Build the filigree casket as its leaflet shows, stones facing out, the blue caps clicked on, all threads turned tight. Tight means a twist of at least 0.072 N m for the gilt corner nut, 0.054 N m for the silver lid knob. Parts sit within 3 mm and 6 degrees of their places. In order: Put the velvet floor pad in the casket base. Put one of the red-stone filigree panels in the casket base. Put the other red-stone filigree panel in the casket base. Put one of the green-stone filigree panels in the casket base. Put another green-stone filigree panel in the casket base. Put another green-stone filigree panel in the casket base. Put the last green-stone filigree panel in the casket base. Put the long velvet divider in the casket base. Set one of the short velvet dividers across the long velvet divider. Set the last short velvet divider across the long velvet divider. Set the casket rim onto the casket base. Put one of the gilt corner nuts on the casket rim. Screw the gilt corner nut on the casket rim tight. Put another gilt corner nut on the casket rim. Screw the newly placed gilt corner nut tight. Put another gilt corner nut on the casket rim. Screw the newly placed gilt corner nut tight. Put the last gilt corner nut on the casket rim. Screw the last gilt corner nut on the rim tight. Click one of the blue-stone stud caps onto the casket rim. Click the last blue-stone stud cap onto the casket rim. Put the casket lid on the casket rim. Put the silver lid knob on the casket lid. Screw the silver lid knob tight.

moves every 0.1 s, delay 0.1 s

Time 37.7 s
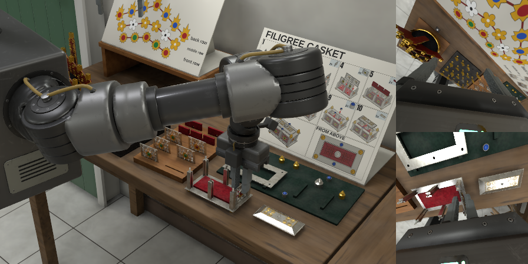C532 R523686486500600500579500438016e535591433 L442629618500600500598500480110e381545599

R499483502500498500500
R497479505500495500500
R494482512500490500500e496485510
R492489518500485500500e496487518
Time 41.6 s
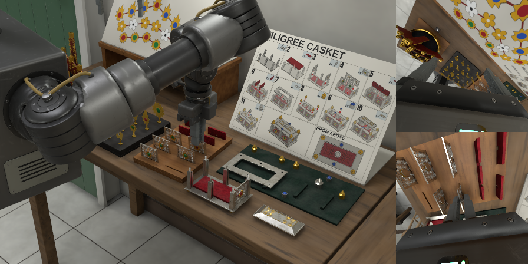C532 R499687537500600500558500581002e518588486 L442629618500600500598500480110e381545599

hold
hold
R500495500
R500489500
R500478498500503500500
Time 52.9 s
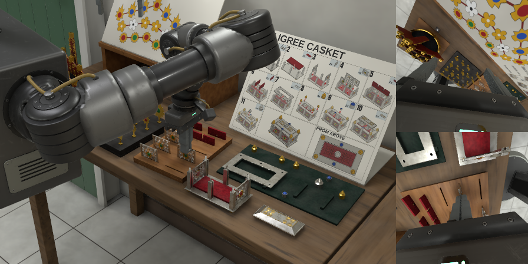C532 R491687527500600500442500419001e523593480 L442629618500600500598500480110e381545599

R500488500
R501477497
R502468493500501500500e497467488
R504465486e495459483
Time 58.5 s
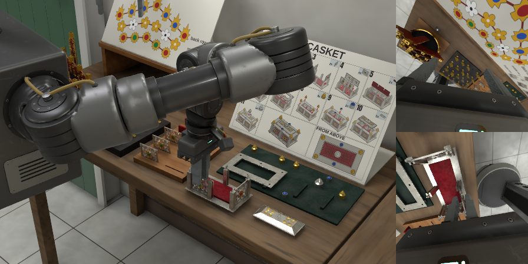C532 R500686495499600500438500421016e533590451 L442629618500600500598500480110e381545599

hold
R500495500
R499490500500500500508
R497483502
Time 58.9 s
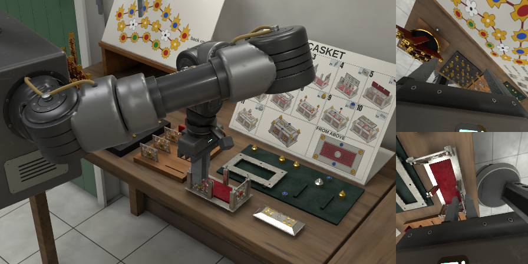C532 R500684495499600500438500421020e533589451 L443629618500600500598500480110e381545599

R495478505e494480502
R491482510
R486490514500499500500
R480496520
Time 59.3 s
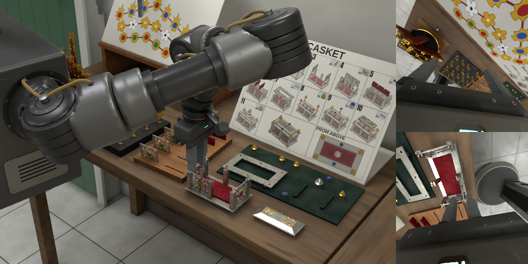C532 R496677499499600500439500421024e530582455 L442629618500600500598500480110e381545599

R475499527500499500500
R469500533
R465500536500499500500e477497549
R464500536500498500500e474497548
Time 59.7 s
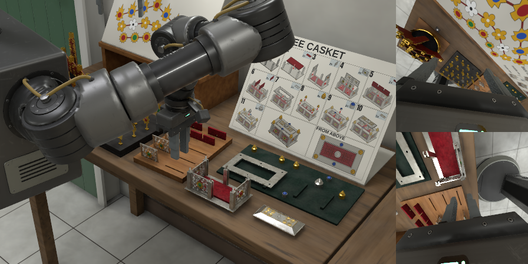C532 R484677512500600500440500420024e523581473 L443629618500600500598500480110e381545599

R467500534e475499542
R472500529
R477501523500499500500
R483506517
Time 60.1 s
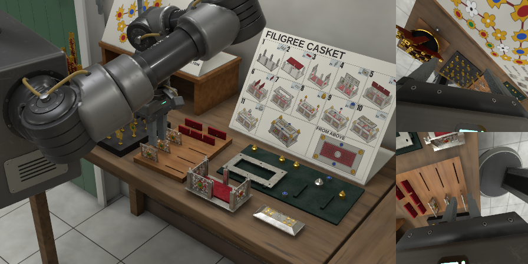C532 R471677524500600499441499419024e513581489 L442629618500600500598500480110e381545599

R487510513
R493510508
R497508503
R500505500
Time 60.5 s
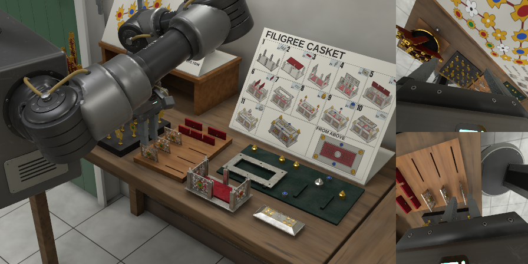C532 R468681528500600499441499419024e510585494 L442629618500600500598500480110e381545599

hold
R500500500
hold
hold
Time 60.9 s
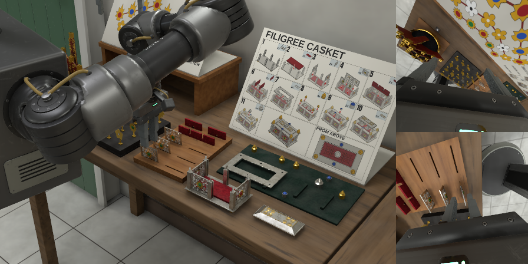C532 R468682528500600500441500419024e510585494 L442629618500600500598500480110e381545599

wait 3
R501503499
R501506499500499500500
R501508499
R500508499
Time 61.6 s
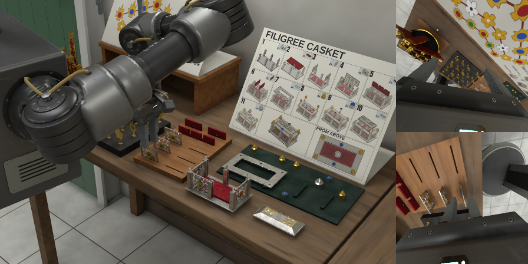C532 R468684528500600500442500419024e511587494 L442629618500600500598500480110e381545599

R500508500
R500507500
R500504500
hold
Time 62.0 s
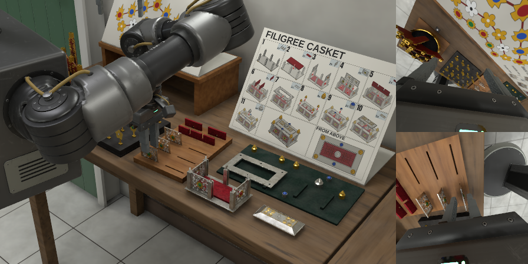C532 R468686528500600500442500419024e511589495 L442629618500600500598500480110e381545599

hold
R500500500501500500476
hold
R500500500500500500500
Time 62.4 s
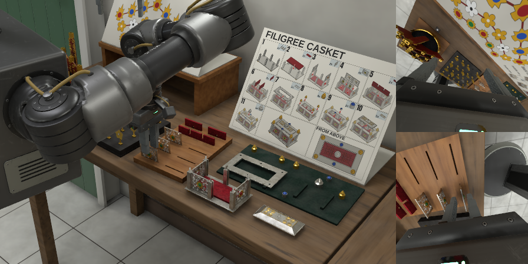C532 R468687528500600500442500419015e511590495 L442629618500600500598500480110e381545599

hold
hold
hold
hold
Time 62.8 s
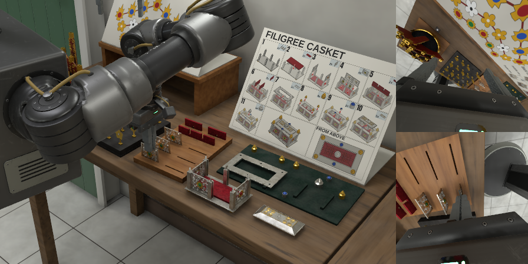C532 R468687528500600500442500419001e511590495 L442629618500600500598500480110e381545599

hold
R500495500
R500488499
R502477497
R506468494e502472485
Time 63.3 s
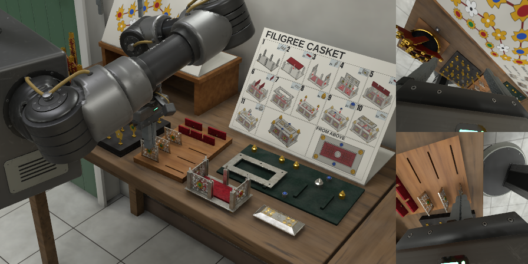C532 R468681528500600500442500419001e511586493 L442629618500600500598500480110e381545599

R511466489
R516469484500501500500
R523478478
R528488473
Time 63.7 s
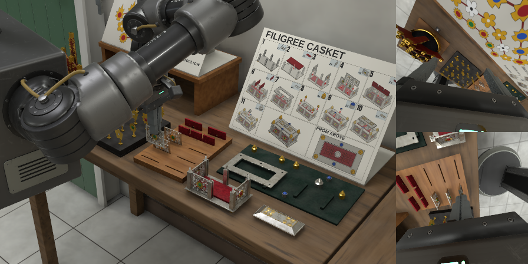C532 R477668520500600501441501419001e516575481 L442629618500600500598500480110e381545599

R534496467499501500500
R538499463e525500451
R542500459500502500500e523500444
R543500458e520502441
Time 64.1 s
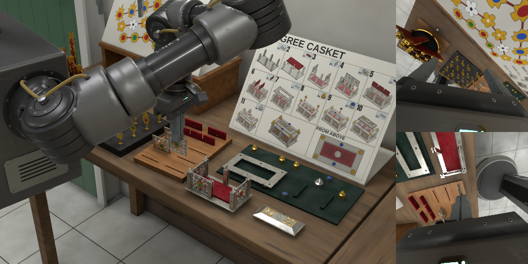C532 R491668506500600500440500420001e526575461 L442629618500600500598500480110e381545599

R540500460e516505444
R535500466499501500500e511506452
R529500472e506504461
R524500477e502499468
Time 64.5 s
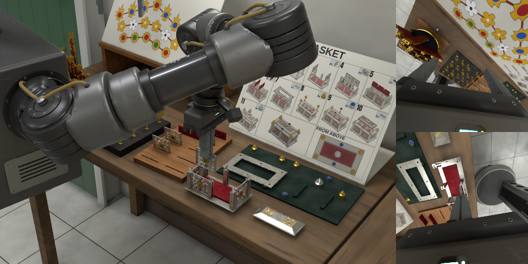C532 R507668491499600500439500421001e531577439 L443629618500600500598500480110e381545599

R517502483500501499500e499494478
R512504488e499497486
R507505493
R503504497
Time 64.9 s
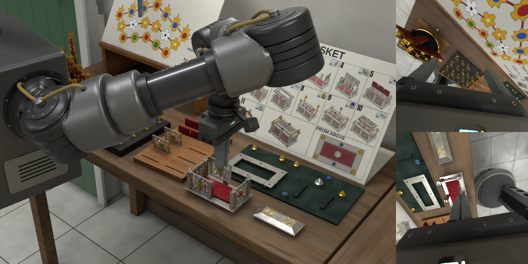C532 R512670485500600500438500421001e531577432 L442629618500600500598500480110e381545599

R501502500
R500501500
hold
hold
hold
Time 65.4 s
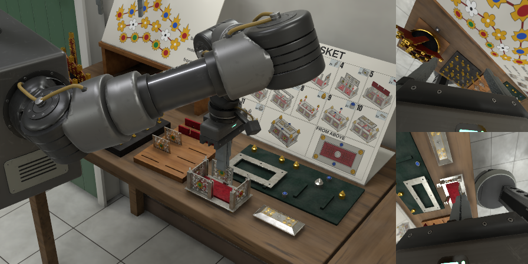C532 R513670485500600500438500421001e531577432 L442629618500600500598500480110e381545599

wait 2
R500501500
R500503500
R500504500
R500505501
R500505501
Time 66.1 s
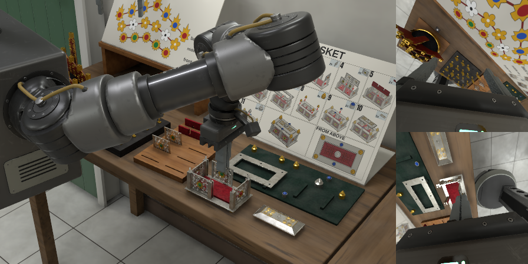C532 R513672485500600500438500421001e532578433 L442629618500600500598500480110e381545599

R500505500
R500505500
R499505500
R499505500
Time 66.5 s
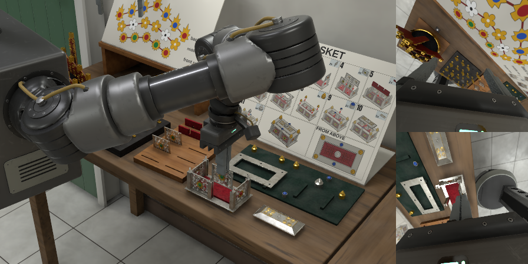C532 R513674485500600500438500421001e532580433 L442629618500600500598500480110e381545599

R500505500
R500506500
R500505500
R500505500
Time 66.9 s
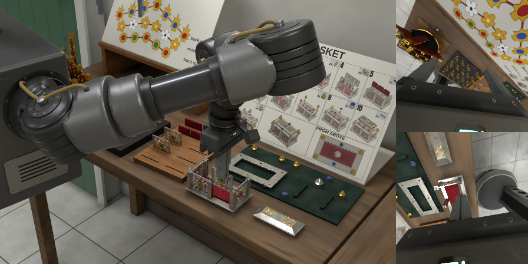C532 R513676485500600500438500421001e533582434 L442629618500600500598500480110e381545599

R500505500
R500505500
R500505500
R500505500
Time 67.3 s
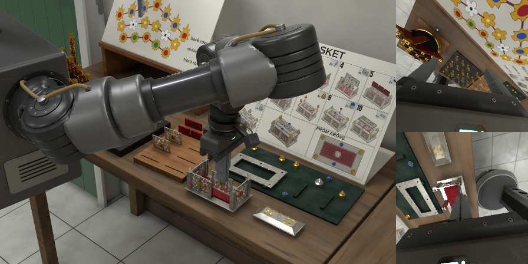C532 R513679485500600500438500421001e533583434 L442629618500600500598500480110e381545599

R500505500
R499505500
R499506500
R500505500
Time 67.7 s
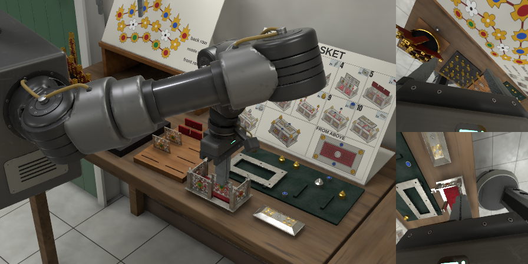C532 R512681485500600500438500421001e534585435 L442629618500600500598500480110e381545599

R500505501
R500505500
R500505500
R500505500
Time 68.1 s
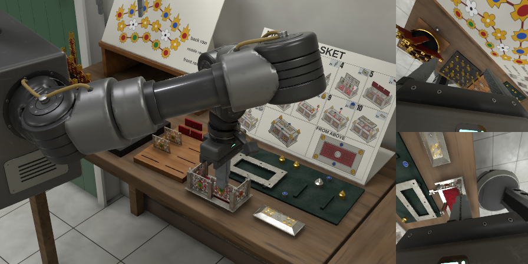C532 R513683485500600500438500421001e534587435 L442629618500600500598500480110e381545599

R500505500
R500505500
R500505500
R500503500500500500515
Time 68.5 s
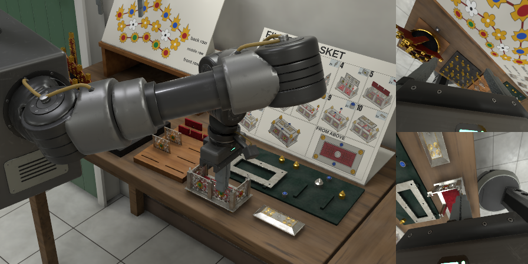C532 R513685485500600500438500421001e535588436 L442629618500600500598500480110e381545599

hold
hold
hold
R499500500
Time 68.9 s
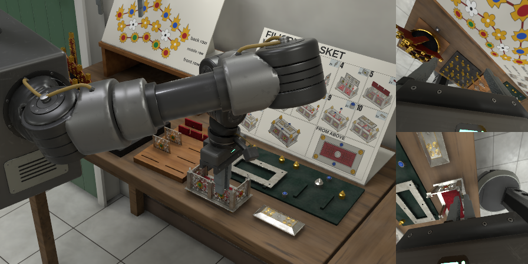C532 R513686485500600500438500421016e535589436 L442629618500600500598500480110e381545599

hold
hold
R500500500
hold
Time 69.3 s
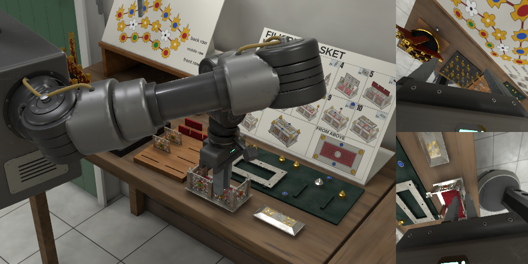C532 R512686485500600500438500421016e535589436 L442629618500600500598500480110e381545599

hold
R500495500e498494501
R500489500500500500508e497489499
R498482502e496485499
